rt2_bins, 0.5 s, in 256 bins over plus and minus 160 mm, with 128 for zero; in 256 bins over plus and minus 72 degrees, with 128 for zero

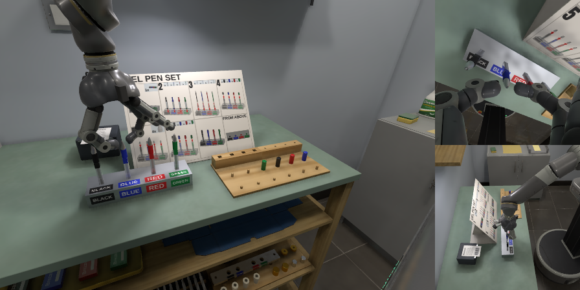R 680 79 141, 1 -5 -100, 20 -98 5, 19, tips 0 -22 158, 30 121 161, 0 20 160, -30 125 157. Camera 169 194 389, 69 -56 -46, -62 -79 3

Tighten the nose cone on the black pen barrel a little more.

0 130 135 151 128 129 162 222 128 128 128 128 127 129 128 128 128 128 128 128
